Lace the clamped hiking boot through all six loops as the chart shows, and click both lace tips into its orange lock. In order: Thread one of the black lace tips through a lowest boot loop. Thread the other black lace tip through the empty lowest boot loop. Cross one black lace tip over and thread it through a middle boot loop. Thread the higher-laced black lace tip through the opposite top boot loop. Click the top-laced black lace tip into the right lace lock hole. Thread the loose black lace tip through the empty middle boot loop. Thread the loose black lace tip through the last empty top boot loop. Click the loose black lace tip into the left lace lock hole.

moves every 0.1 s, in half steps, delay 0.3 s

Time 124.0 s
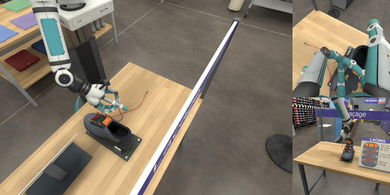C553 R467657357572569493441555440001t500492634i598468641m506506634r494508635l395466636e410533423

R449528500460496522500
R469538505470494522500
R489540504481496515500
R504534501491498509500
R509526497
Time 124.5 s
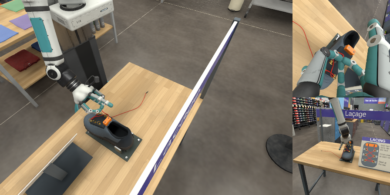C553 R447663355563568463439515422001t500492634i598468641m506506634r494508635l395466636e403529425

R509516497
R504508499
hold
hold
hold
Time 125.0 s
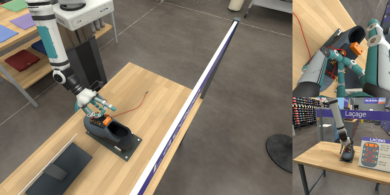C553 R448671354560569460440506421001t500492634i598468641m506506634r494508635l395466636e405534422

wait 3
R502496502
hold
R499498504
hold
R498496502
R495490503
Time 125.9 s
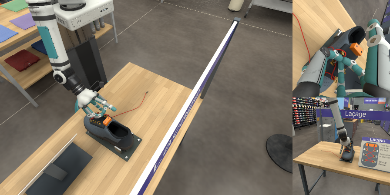C553 R448671354560569460439506421001t500492634i598468641m506506634r494508635l395466636e405535421

R493486507500498500500
R491486509500496498500
R493488509502492498500
R499492508502484498500
R503496507502480498500
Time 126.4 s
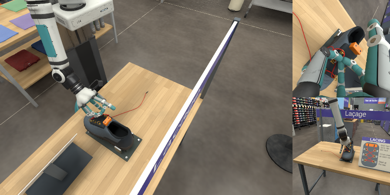C553 R447669355560569460440506420001t500492634i598468641m506506634r494508635l395466636e405533422

R501498506503476496500
R501498506505472497500
R501496506505472497500
R503496507505476497500
R501498508503480496500
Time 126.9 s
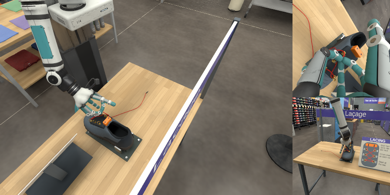C553 R447668356567569471452509413001t500492634i598468641m506506634r494508635l395466636e402534421

R501500504502486498500
R504504501502492498500
R505510497
R503512494
R503510494500502498500
